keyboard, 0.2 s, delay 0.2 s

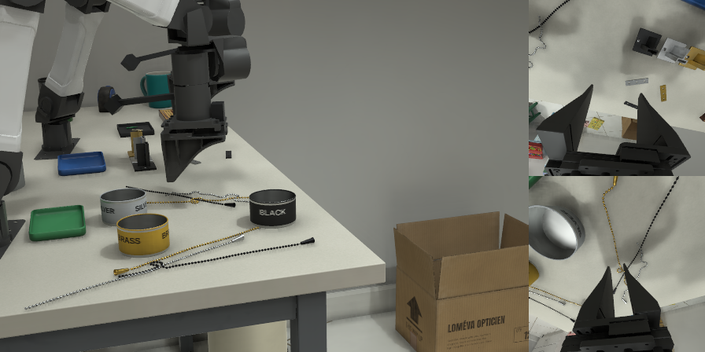R -162 312 1160, 2 100 0, 2 0 100, 22. L -167 260 1376, 4 100 2, -33 0 94, 75. Camera 363, -1 27 96, 100 3 0

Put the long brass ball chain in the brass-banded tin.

R> a1 f6 w1
